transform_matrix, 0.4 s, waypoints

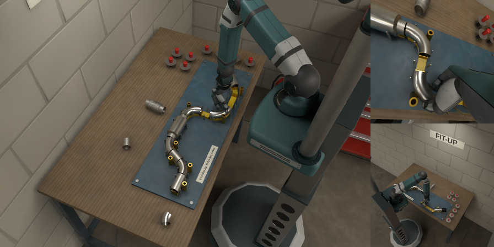R 366 -92 905, -57 20 -80, 76 -26 -60, 18, tips 14 24 124, 15 68 125, 7 45 63. Base. Camera -69 853 2162, 34 -49 -80, -82 -57 0
matrix: 0.325 0.755 -0.569 0.366 0.946 -0.260 0.196 -0.092 0.000 -0.602 -0.799 0.905; gripper: 0.018; thumb: 0.014 0.024 0.124; index: 0.015 0.068 0.125; middle: 0.007 0.045 0.063
base: 0.000 0.000 0.000

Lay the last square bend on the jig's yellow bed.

matrix: 0.325 0.756 -0.568 0.367 0.946 -0.260 0.195 -0.093 0.000 -0.600 -0.800 0.904; gripper: 0.000; thumb: 0.015 0.030 0.123; index: 0.016 0.062 0.124; middle: 0.007 0.044 0.063
base: 0.000 0.000 0.001
